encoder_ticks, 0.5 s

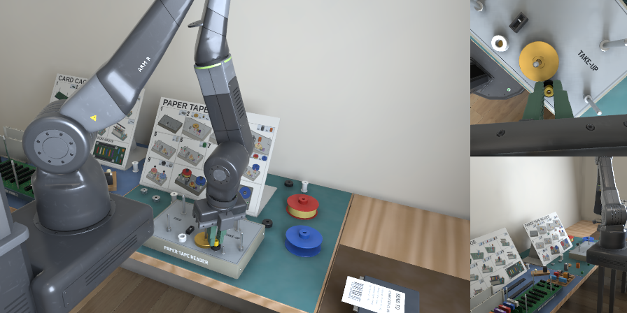R joints 56 50 114 31 23 -135, 223 -259 820, 13 16 -98, 77 -64 0, 12. Torso joints 510. Base. Camera -429 -590 1389, 82 37 -43, 42 -91 4
2683,2612,3343,2402,2310,510,12,510,0,0,2048

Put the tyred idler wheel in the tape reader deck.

2682,2624,3340,2412,2302,500,27,510,0,0,2048
